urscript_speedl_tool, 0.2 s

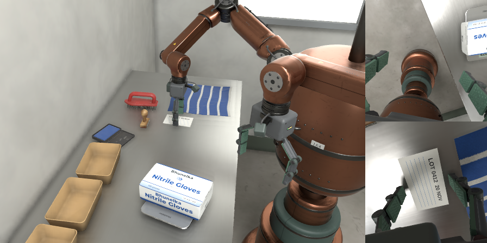R -2 817 1254, 0 100 0, 22 0 98, 92. L 226 583 657, 0 100 0, -64 0 77, 138. Camera 1742, 1 56 83, 100 -2 0

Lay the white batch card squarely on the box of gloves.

speedl(in_tool([0.001, 0.001, 0.017, 0.00, 0.00, 0.00]), a=5) # right
rq_move(85) # right
speedl(in_tool([0.000, 0.000, 0.000, 0.00, 0.00, 0.00]), a=5) # left
rq_move(0) # left
